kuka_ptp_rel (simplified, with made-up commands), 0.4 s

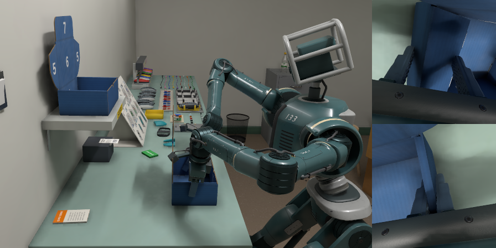R joints 121 25 -128 120 -108 58 -80, 460 -101 38, 47 -1 -88, -2 -100 0, 8. L joints 96 46 -95 111 96 -68 63, 450 107 64, 12 -32 -94, -4 -95 32, 58. Torso joints 267. Base. Camera 543 1200 627, -6 -95 -30, -100 5 2

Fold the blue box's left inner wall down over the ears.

R: GRIP(0.4)
L: PTP_REL {A1 2.70, A2 -6.07, A3 -5.01, A4 2.63, A5 -14.02, A6 -5.02, A7 11.28}
L: GRIP(42.3)
